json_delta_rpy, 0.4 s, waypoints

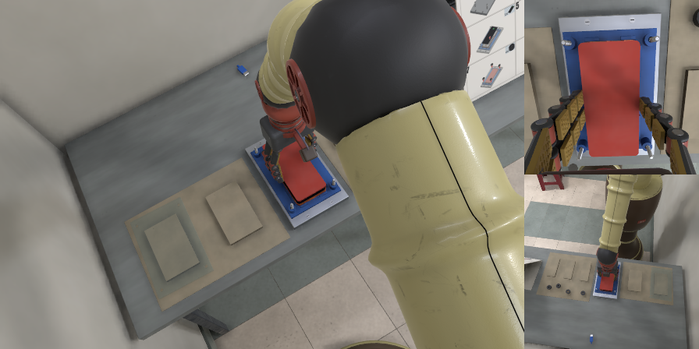R 506 -356 66, 0 1 -100, -45 -89 -1, 71. Base. Camera 236 -28 900, 33 -29 -90, -82 -55 -13

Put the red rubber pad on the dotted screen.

{"arm": {"position": {"x": 0.1, "y": -1.1, "z": -14.4}, "grip": 0.48}}
